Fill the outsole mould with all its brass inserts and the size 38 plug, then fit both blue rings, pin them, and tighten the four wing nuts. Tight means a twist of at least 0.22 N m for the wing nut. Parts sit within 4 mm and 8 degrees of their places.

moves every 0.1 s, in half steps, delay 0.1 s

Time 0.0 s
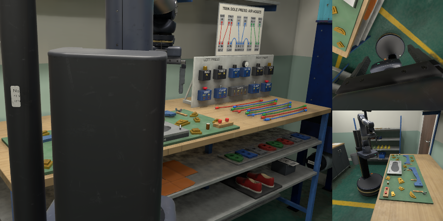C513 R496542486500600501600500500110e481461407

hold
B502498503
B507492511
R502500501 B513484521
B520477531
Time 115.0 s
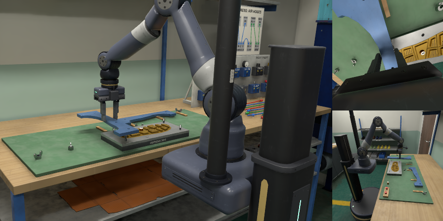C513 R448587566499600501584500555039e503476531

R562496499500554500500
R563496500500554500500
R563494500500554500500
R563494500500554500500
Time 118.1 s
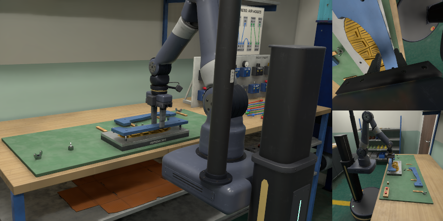C513 R494591566500600500563501422039e528466527

R503504499500510500500
R503506499
R501506498
R501506498
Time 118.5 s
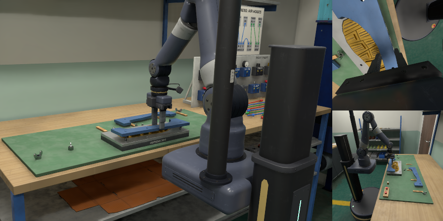C513 R494593566500600500558500418039e527466528

R500506500
R502508501
R502508501
R503506499
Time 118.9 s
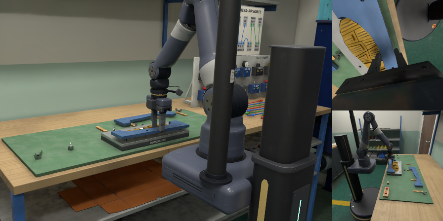C513 R494595566500600500558500419039e525467530

R501506498
R500506500
R500506500
hold
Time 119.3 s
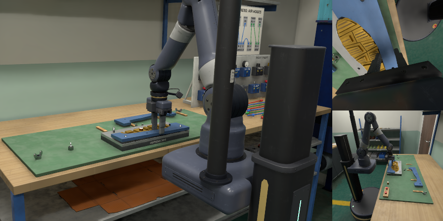C513 R494598566500600500558500419039e524468532

R501500498
hold
hold
R500496500500500500500
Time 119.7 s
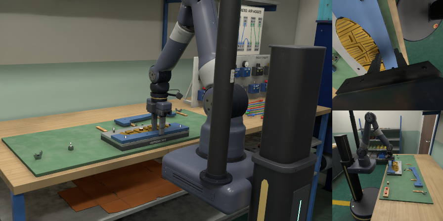C513 R494598566500600501558501419039e523468532

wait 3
R502500501500500500510
R503500499500500500505
hold
hold
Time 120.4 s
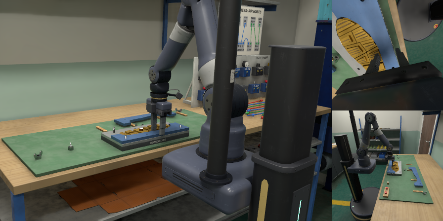C513 R494598566500600501558501419044e523468532

R500498500
R500488500
R502476501
R500470507
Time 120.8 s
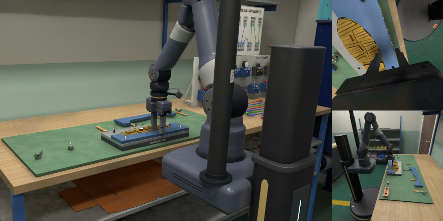C513 R494597566500600501558501419044e524468531

R498472518500500500509
R492484548498498499500
R485494579
R480500603500496500500
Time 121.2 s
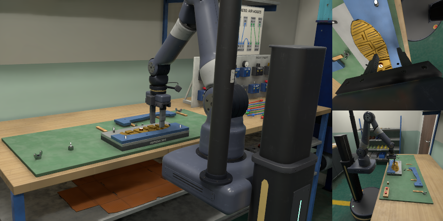C513 R493592574500600500559500419053e526467531

R477500615
R475500621500496500500
R475500621500496500500
R477500622502496501500
